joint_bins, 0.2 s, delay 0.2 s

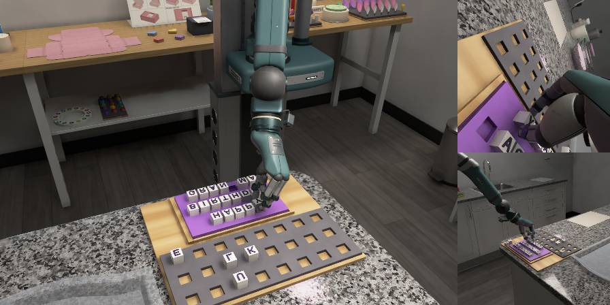R joints 24 32 116 -9 -35, 569 -231 45, 1 -38 -92, 100 7 -2, 5, tips 15 33 125, 16 64 126, 7 43 69. Torso joints 682. Base. Camera 1143 -484 561, -80 26 -54, 31 95 0

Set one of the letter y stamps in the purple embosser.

128 129 125 133 128 0 128 128 128 128 128 128 128 128 128 128 128 128 128
